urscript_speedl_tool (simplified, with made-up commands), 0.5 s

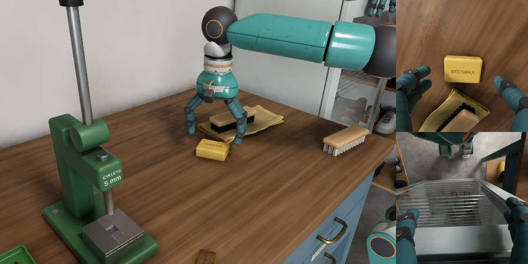R 570 130 1076, 0 100 0, -71 0 -70, 126, tips 0 -75 146, 12 74 147, -12 74 147. L 46 353 673, 0 100 2, -95 0 31, 94, tips 0 56 146, 12 -55 147, -12 -55 147. Camera 1293, 1 46 89, 100 -3 0

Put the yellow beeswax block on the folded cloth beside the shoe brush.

right: speedl(in_tool([0.000, 0.000, 0.000, 0.00, 0.00, 0.00]), a=5)
right: rq_move(0)
right: set_thumb([0.000, 0.000, 0.000])
right: set_index([0.000, 0.000, 0.000])
right: set_middle([0.000, 0.000, 0.000])
left: speedl(in_tool([0.002, -0.001, 0.063, 0.00, 0.01, 0.00]), a=5)
left: rq_move(64)
left: set_thumb([0.000, 0.000, 0.000])
left: set_index([0.000, 0.000, 0.000])
left: set_middle([0.000, 0.000, 0.000])
